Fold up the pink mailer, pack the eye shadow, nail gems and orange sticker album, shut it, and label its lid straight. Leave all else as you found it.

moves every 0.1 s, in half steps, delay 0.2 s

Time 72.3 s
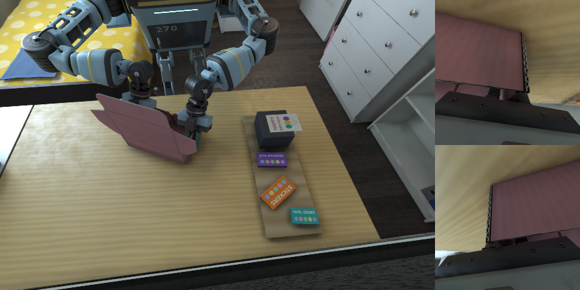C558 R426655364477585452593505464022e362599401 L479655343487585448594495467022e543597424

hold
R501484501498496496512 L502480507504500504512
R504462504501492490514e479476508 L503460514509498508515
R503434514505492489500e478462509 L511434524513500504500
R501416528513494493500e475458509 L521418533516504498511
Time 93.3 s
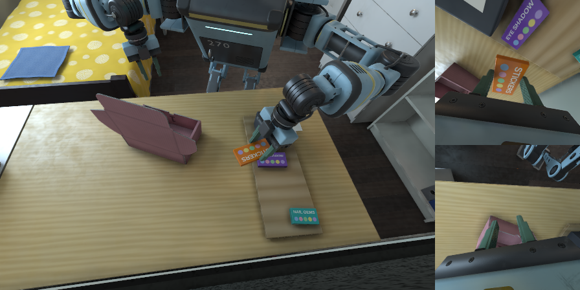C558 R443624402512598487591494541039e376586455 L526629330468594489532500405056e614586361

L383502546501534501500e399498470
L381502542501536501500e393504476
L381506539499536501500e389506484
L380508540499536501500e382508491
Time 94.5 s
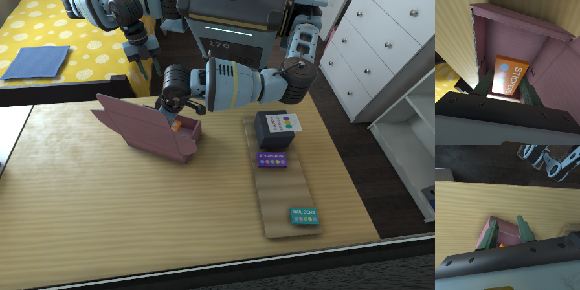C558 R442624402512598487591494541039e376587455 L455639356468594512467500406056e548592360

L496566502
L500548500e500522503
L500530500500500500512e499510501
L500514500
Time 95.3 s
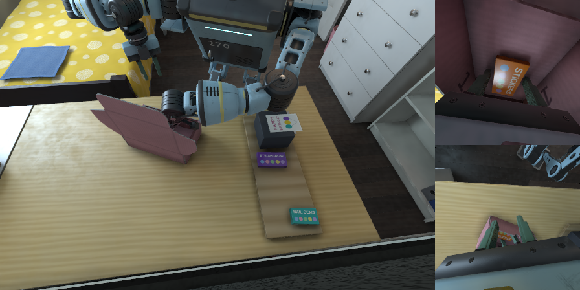C558 R442624402512598487591494541039e376587455 L452657356468594511467500405068e546600361

hold
L501474501
L503444503
L506424503
L513420504e515454492
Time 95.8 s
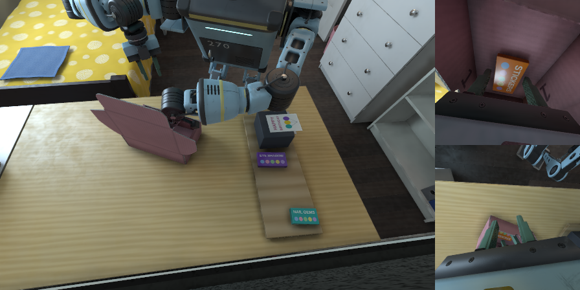C558 R442624402512598487591494541039e376587455 L453654357468594511468500405068e547599361

L527424503e527454489
L542432499e543462486
L565450490500498500500e567474481
L587470483500496500500e587486478
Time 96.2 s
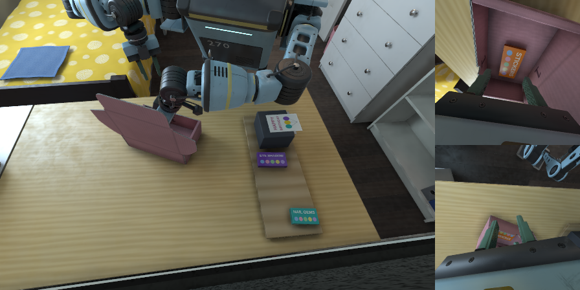C558 R442624402512598487591494541039e376586455 L458635357467594511468500405068e553588358

L605482476500492500500e604494480
L615492471500490500497e617500487
L619496470500488500500e617500495
L619500470501488499500e615504504
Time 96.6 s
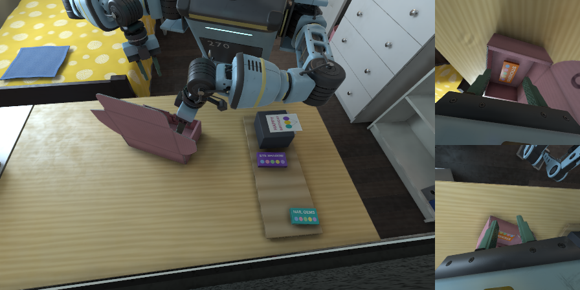C558 R442624402512598487591494541039e376586455 L480630352466594509473499404068e575586354

L619500470501490499500e612506512
L619500470501490499500e610504521
L619500470501488499500e607502529
L619498470500488500500e603502537
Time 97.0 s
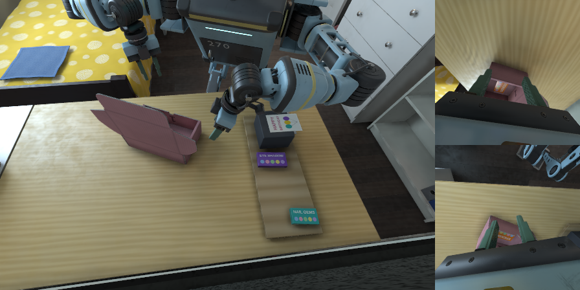C558 R442624402512598487591494541039e376587455 L506630345466594506481500402065e600587357

L619498470500490500500
L619498470501490499497
L619498470501488499500
L617500470500488500500
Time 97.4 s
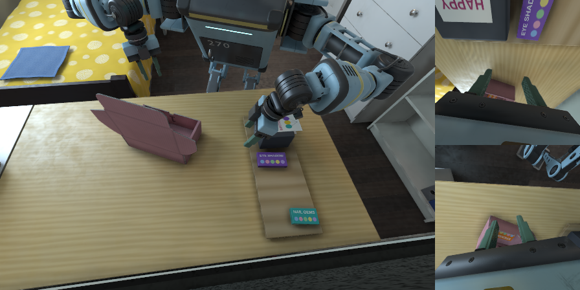C558 R443624402512598487591494541039e376586455 L532630339466594504490500401062e622589366

L609504471500490500500e568500553
L595512475500490500500e551496545
L560530483e532508530
L524552489499496499500
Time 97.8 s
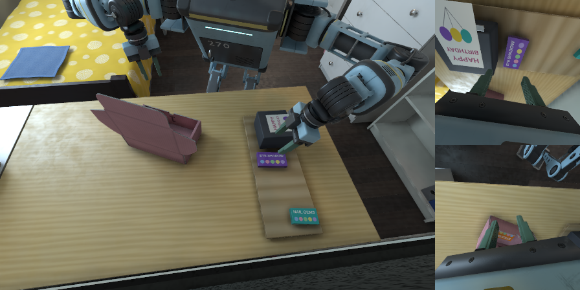C558 R443624402512598487591494541039e376587455 L556631333465594501498500400062e637589377

L497564494
L483556498
L486534500
hold
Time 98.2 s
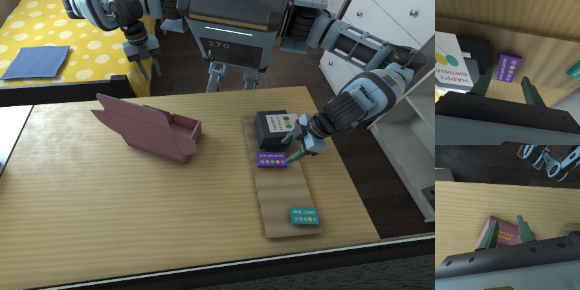C558 R442624402512598487591494541039e376587455 L558641331466594500500500400062e639592379

L500500500
hold
L499502499
L493514499
L489526498
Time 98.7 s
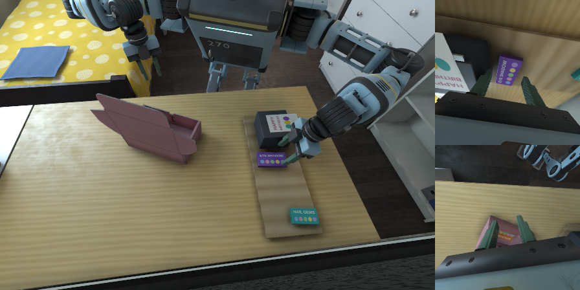C558 R443624402512598487591494541039e376587455 L557644331466594500500500400062e638594378

L486532498
L489534498
L490532499
L492524500500502500500
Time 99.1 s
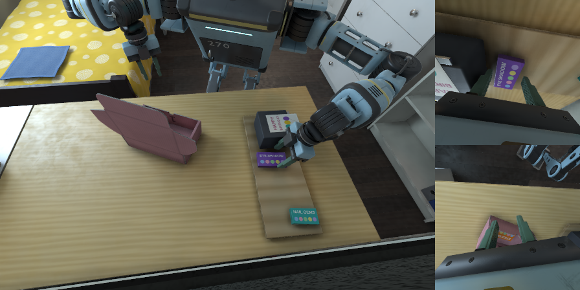C558 R442624402512598487591494541039e376587455 L554649331466594500500500400062e636596376

L494514500
hold
hold
L500498500500500500494
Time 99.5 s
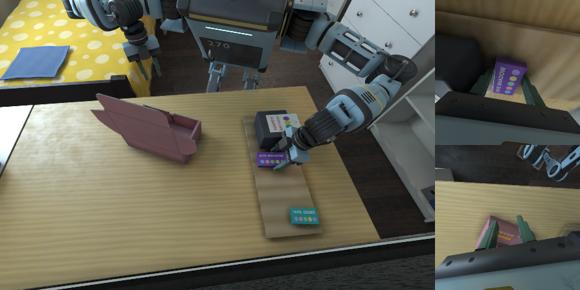C558 R442624402512598487591494541039e376587455 L553654331466594500499500400062e635598375

hold
L500500500500498500494
hold
L500500500500500500494
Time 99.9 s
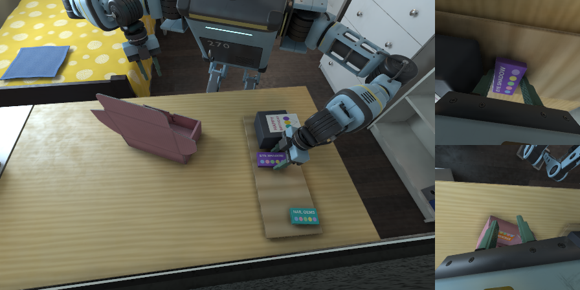C558 R442624402512598487591494541039e376587455 L553654331466594500499500400054e635598375

hold
L500498500500500500494
L501482501
L503466500e506480503
L508460500
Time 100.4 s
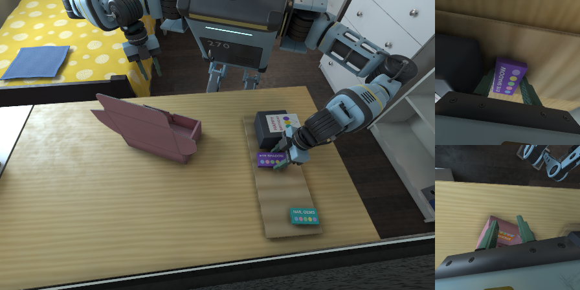C558 R443624402512598487591494541039e376587455 L553652331466594500500500400054e635597375

L510462501
L506476500
hold
hold
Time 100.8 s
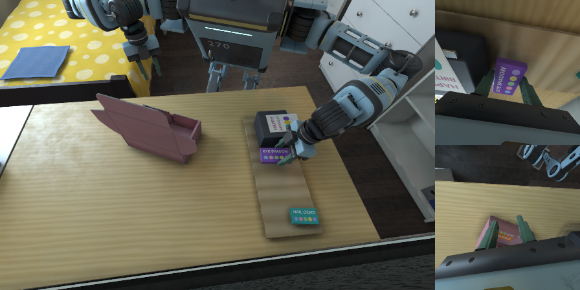C558 R443624402512598487591494541039e376587455 L554645331466594500500500400054e636594376

hold
L508474500
L517448499
L514434502500502500500
L497436506
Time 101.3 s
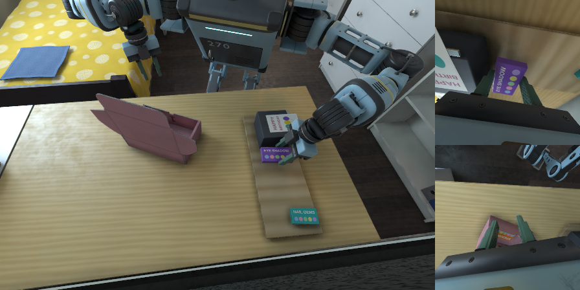C558 R442624402512598487591494541039e376587455 L555643331466594500500500400054e636593376

L458454510500506500500
L418476514500510500500e448484456
L390490517500510500500e432488447
L379496518500510500500e415494442
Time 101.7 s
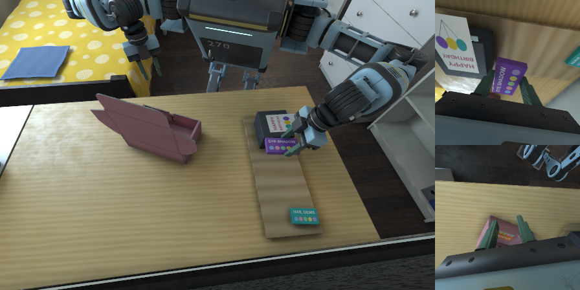C558 R443624402512598487591494541039e376587455 L551630332466594501496500400054e632589372

L376500521500512500500e406494445
L376498521500512500500e401496451
L376500524500512503500e397494458
L375504528500512503500e396498465
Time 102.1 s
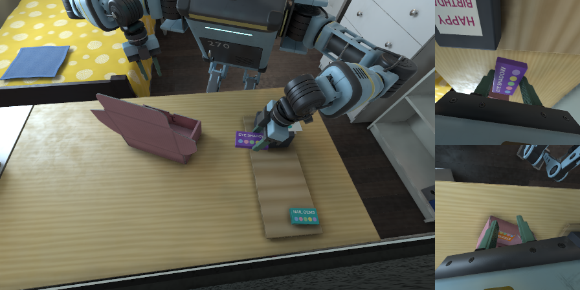C558 R442624402512598487591494541039e376586455 L525629336467594504488500401054e612587361

L376502529499512501500e389496472
L378504533500512500500e389498481
L381504536500510500500e391494491
L381506536499510501500e387498498
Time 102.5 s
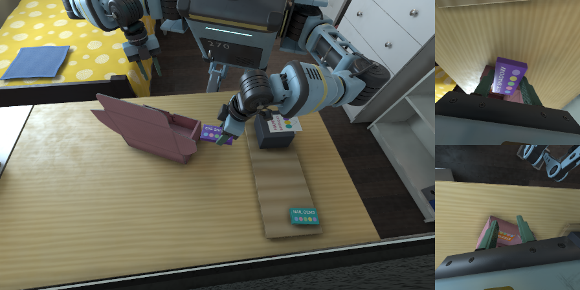C558 R443624402512598487591494541039e376587455 L501630341467594507480500402054e594587355

L379508535499510501500e384502506
L385512535500510500500e387506515
L395520533500508500500e397508521
L410536528499506501500e410518522
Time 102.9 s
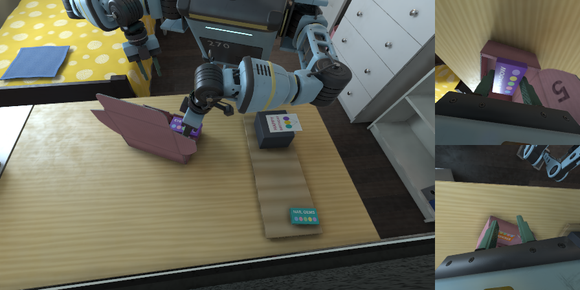C558 R442625402512598487591494541039e376587455 L475631349467594510472500404054e569587354

L434556520e438528519
L457572514e461538515
L479570505e480538509
L493566502e490536505
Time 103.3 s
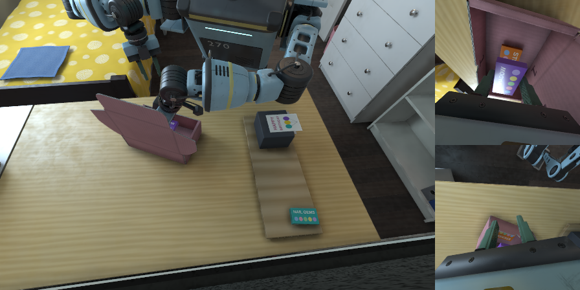C558 R442624402512598487591494541039e376587455 L454641356468594511467500406054e548592360

L500550500e499526501
L501530499500500500512
L501514499
hold
